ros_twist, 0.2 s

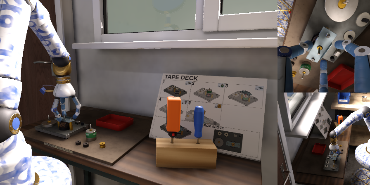R 332 329 91, 0 0 -100, 92 39 0, 55, tips 0 -36 147, 31 18 146, -31 18 147. Base. Camera 45 -561 377, 60 77 -20, 79 -62 -1

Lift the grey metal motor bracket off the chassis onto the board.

twist: {linear: {x: 0.000, y: 0.000, z: 0.000}, angular: {x: 0.00, y: 0.00, z: 0.00}}
gripper: {position: 0.048}
thumb: {thumb_x: 0.000, thumb_y: -0.005, thumb_z: 0.000}
index: {index_x: -0.005, index_y: -0.003, index_z: 0.000}
middle: {middle_x: 0.010, middle_y: -0.006, middle_z: 0.000}
cmd_vel: {linear: {x: 0.000, y: 0.000}, angular: {z: 0.00}}
